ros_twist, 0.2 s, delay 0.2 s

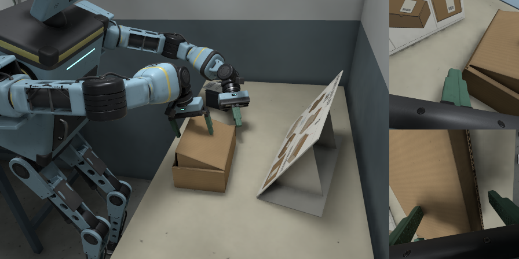R 505 21 112, 21 1 -98, -98 -2 -21, 110. L 637 146 80, 32 -76 -56, -92 -39 2, 0. Base. Camera 810 -891 771, -26 79 -56, 96 27 -8

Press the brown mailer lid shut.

right_twist: {linear: {x: -0.005, y: 0.000, z: -0.061}, angular: {x: 0.00, y: 0.00, z: 0.00}}
right_gripper: {position: 0.110}
left_twist: {linear: {x: -0.095, y: 0.170, z: 0.102}, angular: {x: -0.07, y: 0.15, z: 0.32}}
left_gripper: {position: 0.000}
cmd_vel: {linear: {x: 0.000, y: 0.000}, angular: {z: 0.00}}
